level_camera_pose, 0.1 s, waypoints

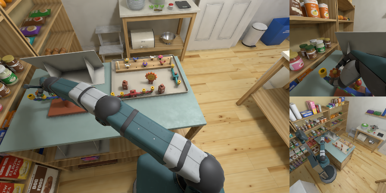R -594 601 462, -67 71 -19, -28 -1 96, 22, tips 15 21 125, 15 71 125, 7 45 64. Base. Head 0 54. Camera 768, 0 81 58, 100 0 0
R351650365433571481472499596022t500500500i500500500m500500500 B500500500 E500500

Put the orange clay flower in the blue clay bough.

R351651365433571481472499596007t501508499i501493499m500499501
